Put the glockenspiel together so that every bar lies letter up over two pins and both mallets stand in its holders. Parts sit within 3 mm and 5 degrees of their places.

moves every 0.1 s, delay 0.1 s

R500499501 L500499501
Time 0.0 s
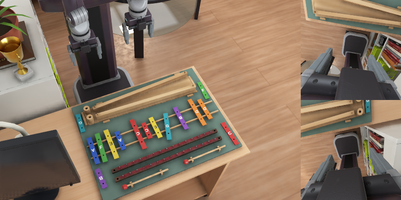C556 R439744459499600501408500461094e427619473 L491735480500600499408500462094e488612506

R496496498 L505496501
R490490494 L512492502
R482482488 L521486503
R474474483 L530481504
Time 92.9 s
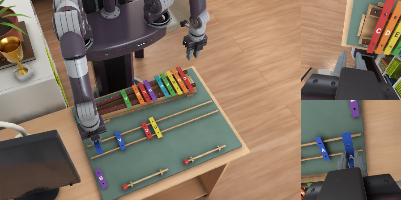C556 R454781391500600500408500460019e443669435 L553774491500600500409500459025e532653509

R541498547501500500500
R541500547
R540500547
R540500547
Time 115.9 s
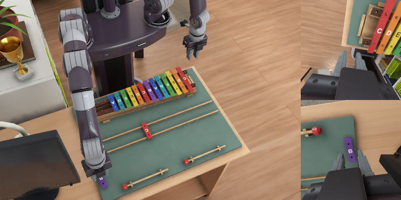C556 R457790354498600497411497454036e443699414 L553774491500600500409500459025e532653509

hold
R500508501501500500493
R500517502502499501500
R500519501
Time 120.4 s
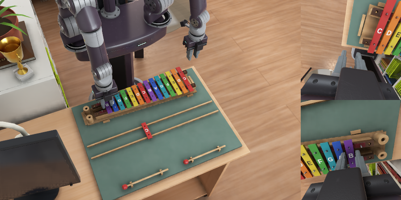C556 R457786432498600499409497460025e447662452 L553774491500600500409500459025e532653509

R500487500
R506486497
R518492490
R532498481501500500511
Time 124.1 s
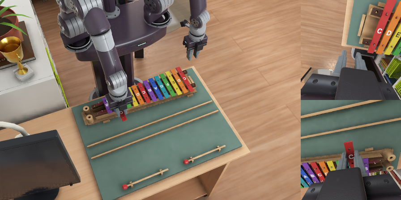C556 R468780421501600501409501459019e448661450 L553774491500600500409500459025e532653509

R457503521
R468505516
R480505510
R490503505
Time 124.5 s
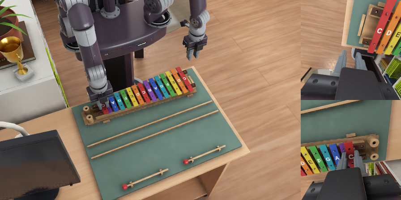C556 R452782429501600501409501459019e441660452 L553774491500600500409500459025e532653509

hold
hold
hold
R499501500500499500500
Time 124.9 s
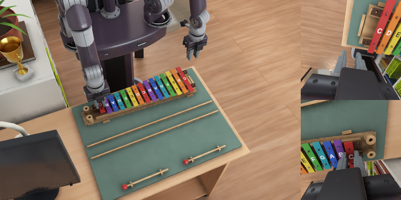C556 R451782429500600502409501459019e441660452 L553774491500600500409500459025e532653509

R499502500500498500500
R500504500
R500505500
R500505501
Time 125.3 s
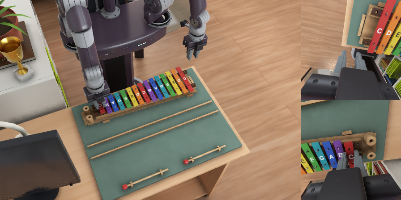C556 R451784429500600502409501458019e441661450 L553774491500600500409500459025e532653509

R499505501
hold
hold
hold
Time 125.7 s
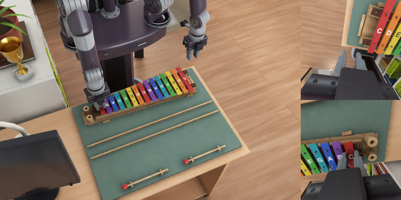C556 R450786429500600502409501458019e442662449 L553774491500600500409500459025e532653509

R500500501499500500510
R500500501499500500506
hold
hold
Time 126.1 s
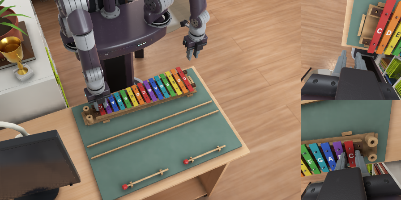C556 R451786429500600501409500458025e442662449 L553774491500600500409500459025e532653509

R499498500
R499489500
R501480498
R510477486501501499500
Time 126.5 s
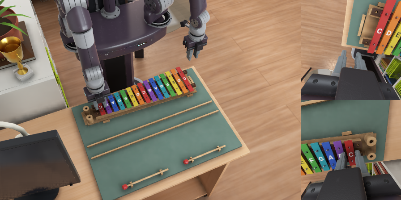C556 R451781429500600501409500458025e441659452 L553774491500600500409500459025e532653509

R520479471502504498515
R528487459506513494500
R532496453509521490500
R533502450510525487500
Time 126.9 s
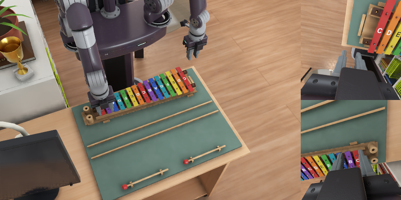C556 R462776413509599508404510475040e442661445 L553774491500600500409500459025e532653509

R533504450510527486500
R533507452510528485500
R533509452510528485500
R534510451510528485500
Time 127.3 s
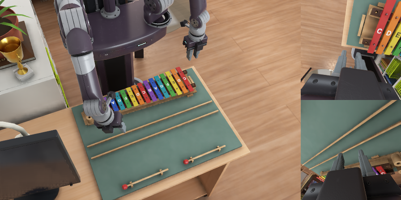C556 R478779389536592516408532523040e443675429 L553774491500600500409500459025e532653509

R534510451510528486500
R533511451510528486500
R532510452510528485500
R530509456509529485500
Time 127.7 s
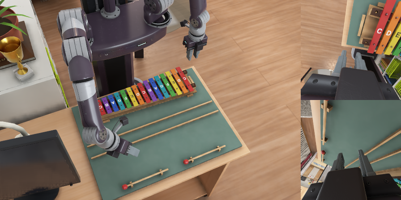C556 R491783371555582513429539558040e444694417 L553774491500600500409500459025e532653509

R526508462509528486500
R519505472508524488500
R512503482505518491500
R505502491502510494500
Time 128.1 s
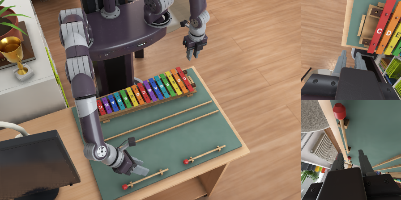C556 R500786358570571501459539582040e445706413 L553774491500600500409500459025e532653509

R501501498500504498500
hold
hold
R505504500500500500474
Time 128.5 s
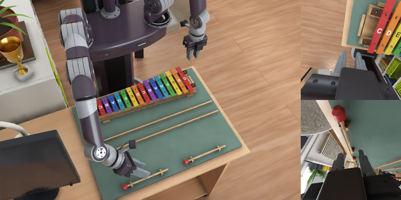C556 R500786357571570499462540584040e444706413 L553774491500600500409500459025e532653509

R510509499
R515513499500501499500
R517514500
R514512500
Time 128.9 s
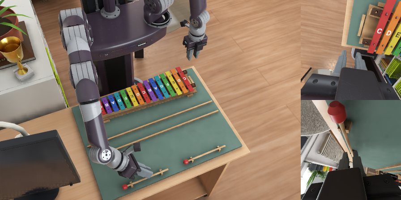C556 R506792357572570498463540584014e448713413 L553774491500600500409500459025e532653509

R509508501
R504503501
R500500500500500500486
hold
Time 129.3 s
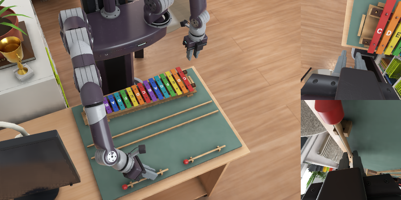C556 R509794357572570499463540584014e449716413 L553774491500600500409500459025e532653509

hold
hold
R500499501
hold
hold
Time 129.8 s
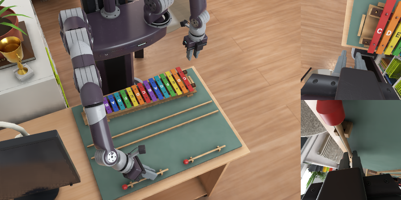C556 R508794357571570499463539584005e449717413 L553774491500600500409500459025e532653509

hold
R500497500
R499488501
R495478504499500501500
R483472516496501510500
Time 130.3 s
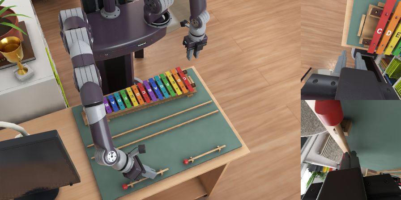C556 R508791357572570498463540584005e449711414 L553774491500600500409500459025e532653509

R469471529493501519500
R460470538491501528500
R456472542491502534500
R459475539491502533500
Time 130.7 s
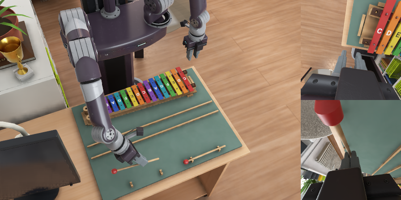C556 R494779369547587487454537581005e449679427 L553774491500600500409500459025e532653509

R463477535491502530500
R465480533491502529500
R465483533491502528500
R464484533491502528500
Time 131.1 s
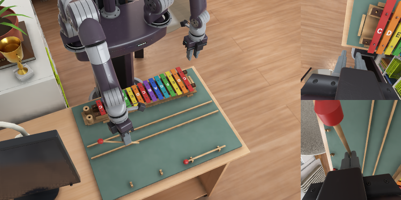C556 R478770384507596474442525578005e452663443 L553774491500600500409500459025e532653509

R459487536490503531500
R453490540488503534500
R450493543488503535500
R450496544488503533500
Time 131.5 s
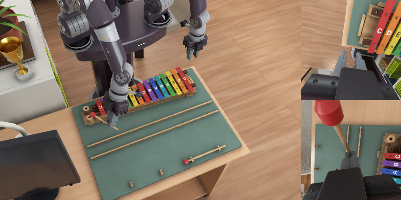C556 R460766400464584460437510577005e456661455 L553774491500600500409500459025e532653509

R454501540491502524500
R459505535495501513500
R471511525e499508507 Le501500500
R486516512
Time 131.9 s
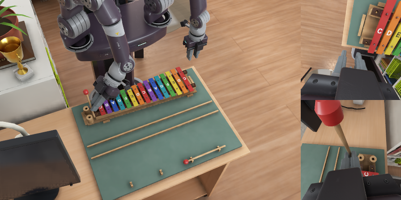C556 R442767416441565452437500578005e458664460 L553774491500600500409500459025e532653509

R496512504
hold
R500500500
hold
